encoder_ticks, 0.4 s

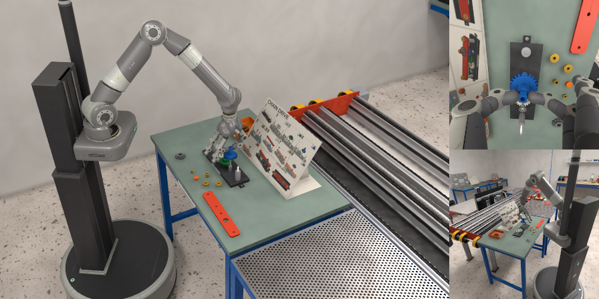R joints -38 38 -34 106 17 52 121, 590 108 138, 2 1 -100, -84 -54 -3, 14, tips 0 -21 158, 30 100 175, 0 17 160, -30 108 170. Torso joints 798. Base. Camera 704 -1501 1352, -7 80 -60, 100 9 0
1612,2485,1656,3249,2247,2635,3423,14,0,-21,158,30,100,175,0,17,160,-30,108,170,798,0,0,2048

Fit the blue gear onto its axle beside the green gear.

1633,2527,1683,3251,2295,2585,3411,0,0,-15,155,30,100,175,0,7,155,-30,109,170,798,0,0,2048
